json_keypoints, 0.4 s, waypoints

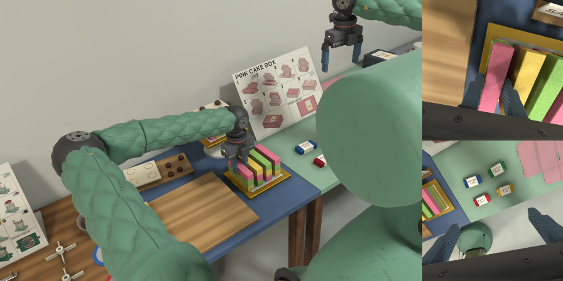R 790 -463 1143, 1 0 -100, 0 -100 0, 110. L 778 -64 861, 0 0 -100, 19 -98 1, 30. Camera -81 269 1642, 79 -22 -58, -35 -93 -12
{"right": {"points": [789.9, -463.2, 1262.7, 790.5, -397.7, 1143.0, 790.5, -527.7, 1142.4]}, "left": {"points": [777.6, -63.0, 981.2, 782.9, -88.1, 861.3, 773.2, -38.9, 861.0]}}

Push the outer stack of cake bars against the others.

{"right": {"points": [790.0, -462.9, 1262.7, 790.5, -397.4, 1143.0, 790.6, -527.4, 1142.4]}, "left": {"points": [775.6, -52.6, 1014.3, 781.0, -80.7, 895.1, 771.3, -31.5, 893.6]}}
